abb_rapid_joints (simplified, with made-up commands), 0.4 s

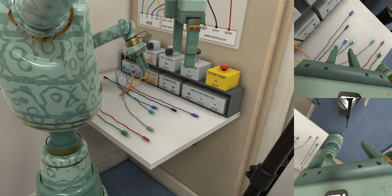R joints 141 64 -118 122 153 -115 92, 349 -298 452, 0 0 -100, 0 -100 0, 110. L joints -18 33 21 133 82 -105 21, 336 351 193, 44 -21 -87, -41 -91 1, 33. Torso joints 440. Base. Camera 205 -860 611, 11 90 -43, 99 -10 4
T_ROB_R: MoveAbsJ [140.8,64.2,-117.7,121.8,152.8,-115.0,91.6], v10, fine, tool0;
T_ROB_R: g_MoveTo 110.0;
T_ROB_L: MoveAbsJ [-17.7,33.4,20.7,133.1,82.3,-104.9,20.5], v10, fine, tool0;
T_ROB_L: g_MoveTo 32.5;
Set_torso [439.7];
Set_base [0.0,0.0,0.0];

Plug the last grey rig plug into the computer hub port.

T_ROB_R: MoveAbsJ [140.9,64.2,-117.7,121.8,152.8,-115.0,91.6], v10, fine, tool0;
T_ROB_L: MoveAbsJ [-13.5,27.0,4.5,131.9,72.9,-102.6,12.2], v300, fine, tool0;
Set_base [0.1,0.1,0.0];
